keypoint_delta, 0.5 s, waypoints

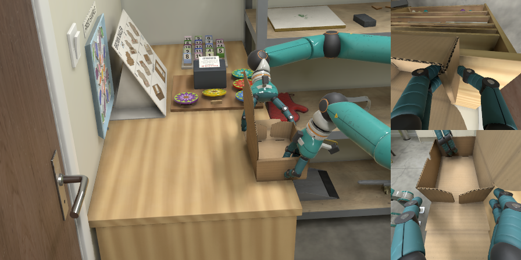R 191 752 1387, 5 56 -83, -100 -2 -7, 126, tips 0 -75 145, 12 77 144, -12 74 146. L 215 772 1155, -41 89 19, -6 18 -98, 3, tips 0 10 144, 12 -11 145, -12 -11 146. Base. Camera 801, -2 48 88, 100 4 0

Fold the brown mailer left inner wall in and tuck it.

R523437539461558538530457472t500514500i500487502m500486500 L500501499500499504500501495t500481490i500515494m500518492 B500500500
